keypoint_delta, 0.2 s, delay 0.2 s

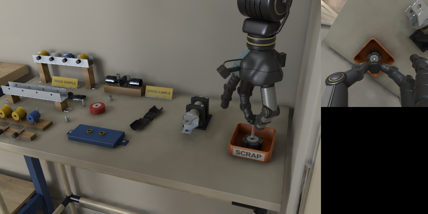R 204 407 659, 1 100 0, -29 0 96, 26, tips 0 -25 176, 30 95 176, 0 23 178, -30 95 176. Camera 500, -3 49 87, 100 6 0

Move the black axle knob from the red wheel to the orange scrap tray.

R500511500496501514504501487t500512496i500500500m500482493r500500500
